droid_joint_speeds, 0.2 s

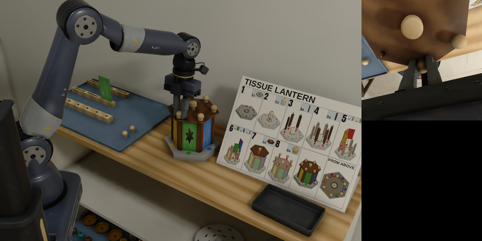R joints 62 35 71 -3 80 -24, 272 -422 165, -11 8 -99, -60 -80 0, 19. Torso joints 422. Base. Camera -862 -384 842, 85 -3 -53, -3 -100 1

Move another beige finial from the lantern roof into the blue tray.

[-0.05, 0.11, -0.18, -0.10, 0.28, 0.06, 1.00, 0.000, 0.000, 0.000, 0.00]
